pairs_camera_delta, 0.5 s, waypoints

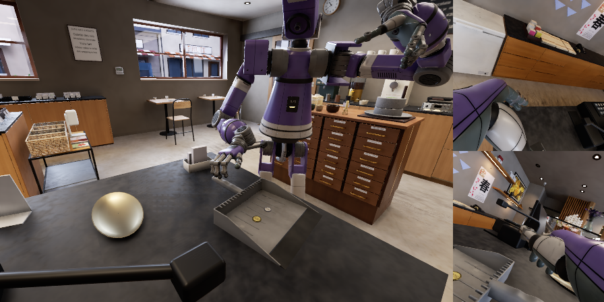R 5 97 645, -16 95 -26, -48 -31 -82, 0, tips 64 96 80, 23 80 105, 5 84 111, -13 78 106. L 371 -248 481, -81 58 -8, -49 -60 63, 96, tips 15 12 123, 21 -106 124, 4 -106 125, -13 -107 122. Camera 388, 1 -94 -35

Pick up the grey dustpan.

R: position x=-1 y=+64 z=+28 rotation rx=-0.1 ry=+0.0 rz=+0.0 thumb thumb_x=+1 thumb_y=+0 thumb_z=-1 index index_x=+0 index_y=+0 index_z=+0 middle middle_x=+0 middle_y=+0 middle_z=+0 ring ring_x=+0 ring_y=+0 ring_z=+0 | L: position x=+0 y=+0 z=+0
